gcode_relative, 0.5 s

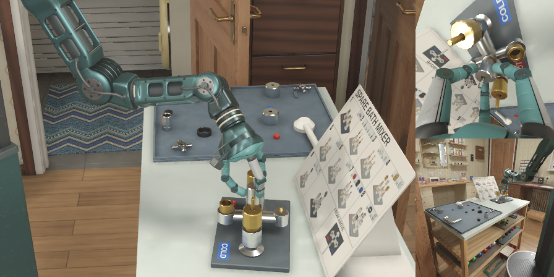R 276 -500 129, 15 -23 -96, 37 91 -16, 33, tips 0 -25 153, 22 13 153, -21 12 153. Base. Camera -717 -1299 956, 64 60 -48, 68 -73 -1

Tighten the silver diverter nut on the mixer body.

G91 G1 X0.3 Y0.4 Z-1.1 A10.5 B-6.6 C-44.9 S14.6
M100 (thumb) 0.0 9.6 -4.2
M100 (index) -11.1 -6.4 -6.3
M100 (middle) 11.7 -6.7 -5.9
